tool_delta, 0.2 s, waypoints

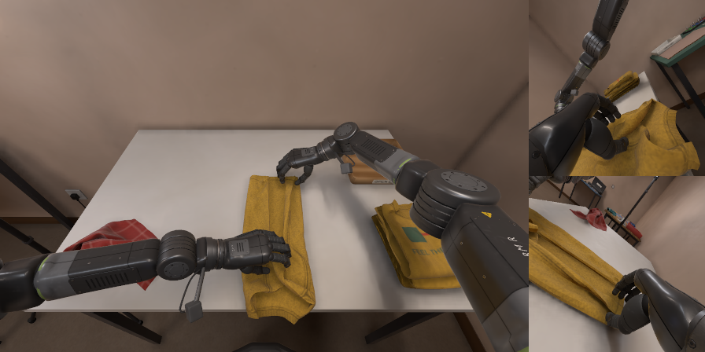R 85 538 499, -26 96 1, -96 -26 3, 34, tips 15 22 124, 21 71 125, 4 71 125, -12 71 121, -27 73 109. L 26 523 213, 53 84 10, -83 54 -16, 38, tips 15 -21 124, 21 -73 125, 4 -73 125, -13 -73 122, -28 -75 109. Base. Head 0 42. Camera 1349, 0 72 69, 100 0 0

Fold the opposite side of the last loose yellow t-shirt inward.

R500501500499500500498t500501500i500499500m500500500r500500500l500500500 L500501498497500500499t499499500i500501500m500500500r500499500l500500500 B500500500 E499500
